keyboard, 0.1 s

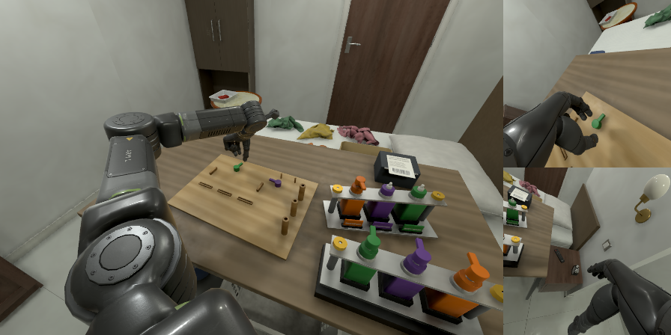R 483 206 -149, 0 100 0, 81 0 59, 96, tips 15 -12 123, 21 106 124, 4 106 125, -13 107 122, -28 104 102. L -54 454 649, 1 100 -1, 59 -1 -81, 34, tips 15 -23 125, 24 -71 125, 7 -71 125, -10 -40 66, -22 -39 59. Base. Head 54 37. Camera 1397, -2 62 78, 100 3 0

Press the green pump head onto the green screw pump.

L> a6 f9 w4 q4
